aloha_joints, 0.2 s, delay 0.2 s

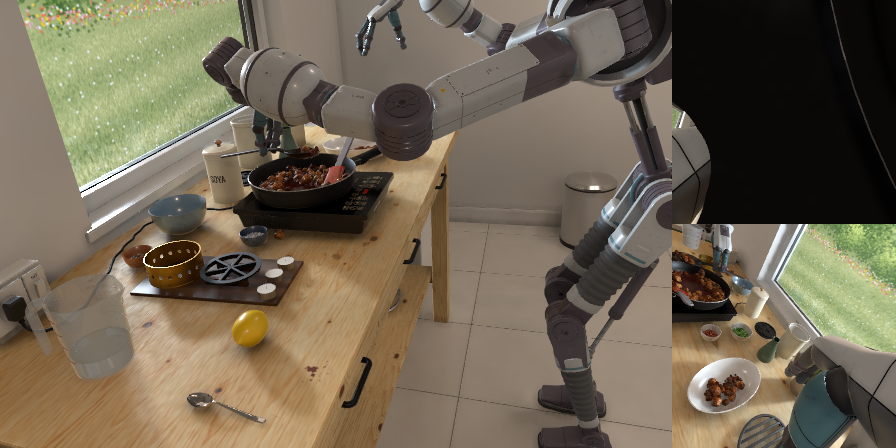R joints 73 57 -21 106 80 -92 -2, 681 -366 1215, 0 0 -100, 82 58 -1, 119, tips 21 -14 152, 30 130 154, 6 130 155. L joints 90 37 -47 64 92 -97 -75, 835 291 1074, 8 7 -99, 11 99 8, 13, tips 22 -39 153, 30 -71 155, 6 -73 154. Torso joints 497. Base. Camera 211 1469 1461, 33 -84 -43, -94 -32 -10
[1.570, 0.642, -0.824, 1.120, 1.610, -1.691, -1.301, 0.11, 0.022, -0.039, 0.153, 0.030, -0.071, 0.155, 0.006, -0.073, 0.154, 1.276, 1.003, -0.370, 1.853, 1.389, -1.602, -0.035, 1.00, 0.021, -0.014, 0.152, 0.030, 0.130, 0.154, 0.006, 0.130, 0.155, 0.497, 0.000, 0.000, 0.000]

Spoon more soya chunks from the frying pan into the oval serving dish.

[1.514, 0.714, -0.778, 1.264, 1.574, -1.570, -1.021, 0.00, 0.024, -0.056, 0.148, 0.029, -0.058, 0.150, 0.006, -0.070, 0.153, 1.276, 1.003, -0.371, 1.854, 1.388, -1.603, -0.035, 1.00, 0.021, -0.014, 0.152, 0.030, 0.130, 0.154, 0.006, 0.130, 0.155, 0.497, 0.000, 0.000, 0.000]
